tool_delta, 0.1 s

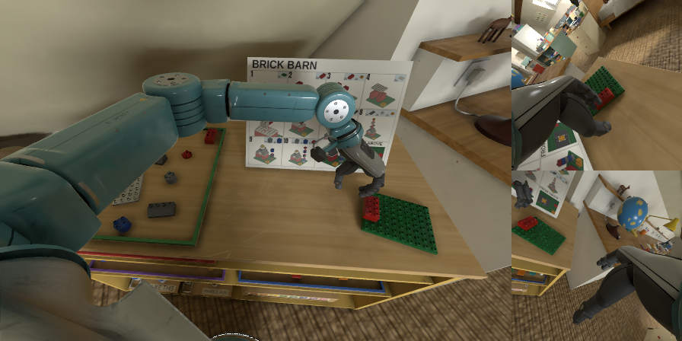R 455 257 -19, 0 100 0, 53 0 85, 96, tips 15 -12 123, 21 106 124, 4 106 125. L 233 387 279, 0 100 1, -94 0 33, 38, tips 15 -20 124, 21 -73 125, 4 -73 125. Base. Head 32 49. Camera 456, 0 76 66, 100 0 0

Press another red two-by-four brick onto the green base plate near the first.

R500500500500500500500 L509567492500501499499t500500500i500500500m500500500 B500500500
